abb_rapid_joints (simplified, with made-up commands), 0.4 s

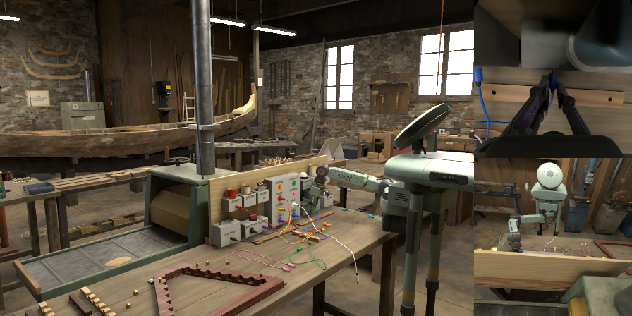R joints 67 97 -78 91 92 -89 23, 786 -193 56, 23 2 -97, 4 -100 -1, 13. Torso joints 587. Base. Camera -392 1553 698, 71 -68 -16, -70 -72 -2
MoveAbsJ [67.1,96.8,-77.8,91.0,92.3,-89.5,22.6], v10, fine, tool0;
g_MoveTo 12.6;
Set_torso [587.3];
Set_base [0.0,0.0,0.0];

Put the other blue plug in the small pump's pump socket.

MoveAbsJ [65.9,96.1,-77.9,89.4,90.2,-87.5,22.0], v30, fine, tool0;
g_MoveTo 7.4;
Set_base [-0.3,0.0,0.0];
